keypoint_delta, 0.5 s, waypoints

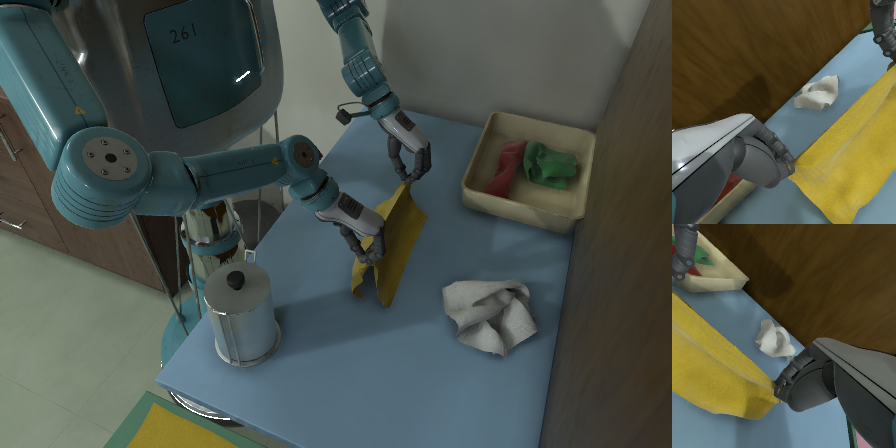R 46 667 614, 7 100 3, 93 -5 -35, 0, tips 14 45 122, 18 56 124, 4 50 121. L 142 667 825, 2 100 -7, -88 6 48, 0, tips 14 -44 122, 19 -55 124, 4 -54 123. Base. Camera 1582, 0 70 72, 100 0 0

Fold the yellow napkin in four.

R514459466507500497507499497t505519490i501483493m501498500 L514460467508500496508498496t504480490i501516493m501505498 B500500500
